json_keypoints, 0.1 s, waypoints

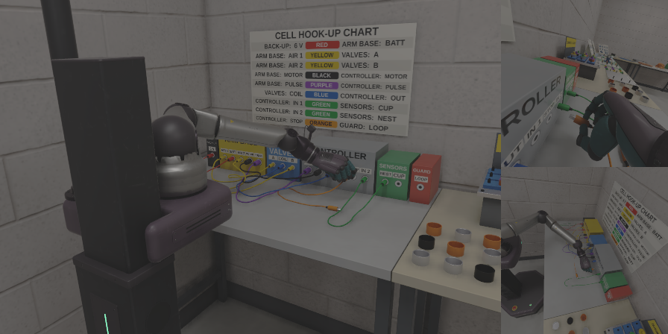R 667 -167 64, 44 -28 -86, -9 -96 27, 2, tips 17 34 106, 19 57 109, 7 45 63, -10 43 56, -22 42 51. Base. Camera -543 -619 509, 79 54 -29, 56 -83 -4
{"arm": {"points": [614.1, -133.5, 167.1, 667.5, -156.1, 61.4, 665.6, -177.1, 67.2], "thumb": [17.2, 34.3, 106.4], "index": [18.5, 57.0, 108.6], "middle": [6.5, 45.3, 63.1], "ring": [-10.5, 42.7, 56.1], "little": [-22.1, 41.6, 50.8]}, "base": [0.0, 0.0, 0.000]}

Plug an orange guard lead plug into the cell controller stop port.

{"arm": {"points": [623.7, -136.2, 147.9, 679.4, -158.0, 43.3, 679.3, -177.4, 49.3], "thumb": [19.2, 46.8, 98.9], "index": [21.0, 44.6, 100.1], "middle": [6.5, 45.3, 62.6], "ring": [-9.8, 42.3, 56.9], "little": [-21.3, 41.1, 52.1]}, "base": [0.0, 0.2, 0.000]}
